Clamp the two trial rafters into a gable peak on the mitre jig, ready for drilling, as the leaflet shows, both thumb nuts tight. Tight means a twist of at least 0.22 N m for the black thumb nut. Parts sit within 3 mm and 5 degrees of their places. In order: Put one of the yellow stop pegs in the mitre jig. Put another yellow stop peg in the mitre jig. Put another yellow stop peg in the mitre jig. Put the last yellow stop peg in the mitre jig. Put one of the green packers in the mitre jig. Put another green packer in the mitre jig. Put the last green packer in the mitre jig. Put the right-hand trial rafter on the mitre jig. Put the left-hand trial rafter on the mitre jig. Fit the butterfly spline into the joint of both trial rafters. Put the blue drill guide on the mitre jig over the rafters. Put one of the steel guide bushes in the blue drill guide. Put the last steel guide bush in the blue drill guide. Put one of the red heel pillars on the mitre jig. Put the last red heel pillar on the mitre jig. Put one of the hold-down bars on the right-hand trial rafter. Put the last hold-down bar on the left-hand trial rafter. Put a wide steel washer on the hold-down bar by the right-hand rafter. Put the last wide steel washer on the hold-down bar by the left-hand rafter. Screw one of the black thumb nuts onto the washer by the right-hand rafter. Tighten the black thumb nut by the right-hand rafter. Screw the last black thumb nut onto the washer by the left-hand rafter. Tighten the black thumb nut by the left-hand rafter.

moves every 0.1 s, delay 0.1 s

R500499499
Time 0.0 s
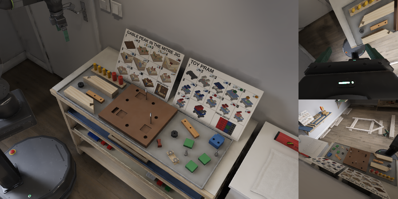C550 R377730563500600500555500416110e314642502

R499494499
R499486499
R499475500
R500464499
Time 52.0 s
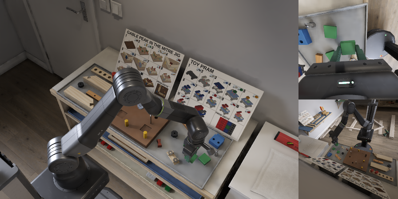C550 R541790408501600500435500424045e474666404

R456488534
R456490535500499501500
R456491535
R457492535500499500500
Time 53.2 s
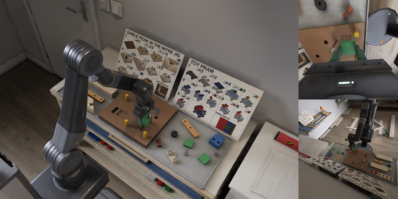C550 R485782454501600500437500422045e437651422

R456502535
R457504535501499501500
R458507534501499501500
R461511532
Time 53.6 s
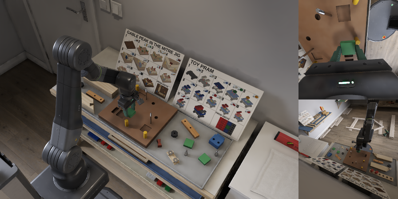C550 R466784469500600500438500421045e428651429

R470516525501499500500
R482520515
R493522506
R498521501
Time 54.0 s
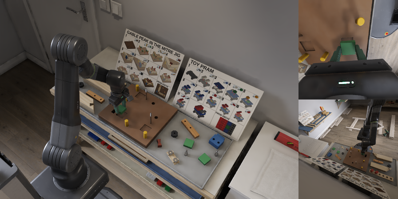C550 R457793477501600500439500421045e426656438

R500512500
R500503499
hold
hold
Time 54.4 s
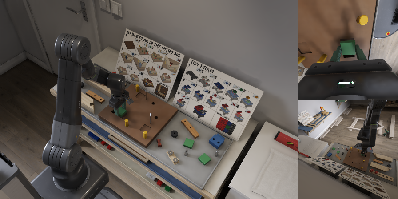C550 R457796477500600500439501421045e427657440

hold
hold
hold
R500500499
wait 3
R501503499500500501500
R502506500
R502507500
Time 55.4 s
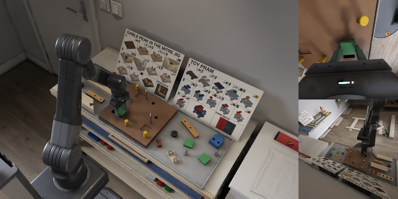C550 R458798477499600500439500421045e428659442

R500506500
R499506499
R500506499
R500504499
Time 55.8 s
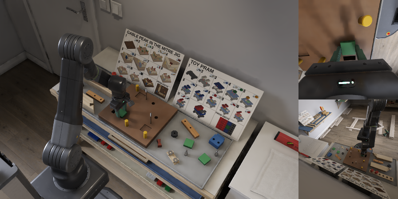C550 R458800477500600500439500421045e429660444

R500501499
hold
hold
R500501499499500500511
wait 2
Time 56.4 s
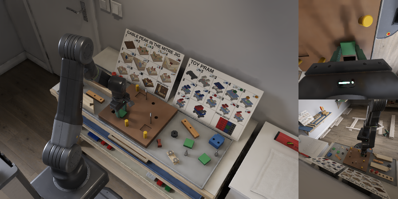C550 R458800477500600500439500421045e429660444

hold
hold
hold
R500494499
R500485499
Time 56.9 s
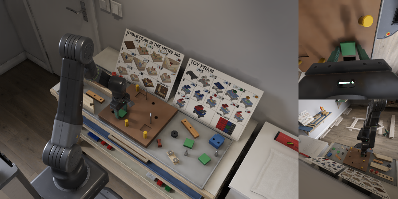C550 R458801477500600499439499421056e429660444

R505476497501500500516
R515471491500499500500
R528472485500498500500
R538479480500498500500
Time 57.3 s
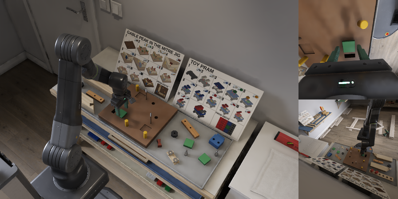C550 R462790475500600500440500420056e429654434

R544487477500497500500
R547492476500497500500
R548495475500497500500
R547497475499497500500
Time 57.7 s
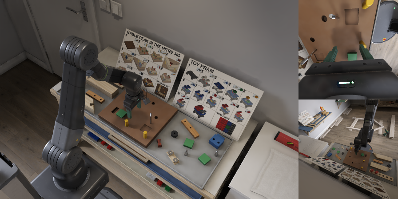C550 R484785464499600501444500417072e439654428

R547500475499496499500
R547501476500496499500
R547503476500497499500
R547504475499497499500
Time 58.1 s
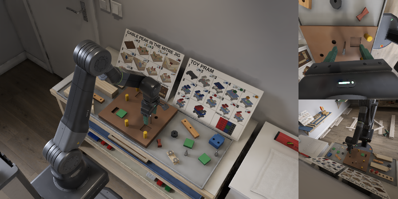C550 R503785455499600500448500415072e451657425

R547506476499497499500
R546507476500497500500
R545509476500497500500
R545511476500497499500
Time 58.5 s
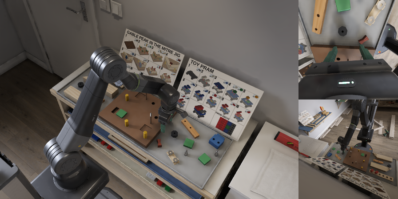C550 R523788444499600500452499412072e465664422

R544514477500497499500
R541517479500497499500
R531518483
R519517490500499499500
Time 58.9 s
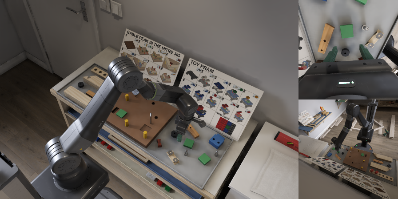C550 R542795434499600500456500410072e478674419

R508512496
R502505498
hold
hold
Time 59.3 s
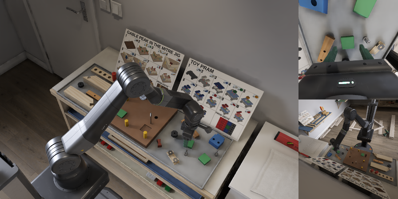C550 R546800432500600500456500410072e480676419

hold
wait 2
R498498501
hold
R498499501
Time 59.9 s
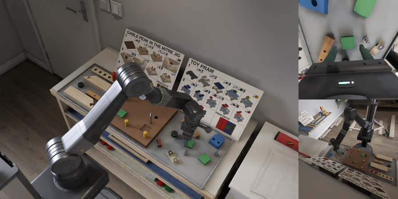C550 R546799433500600500456500410072e480676419

hold
hold
R498506500
R498514500500499500500
R499516500
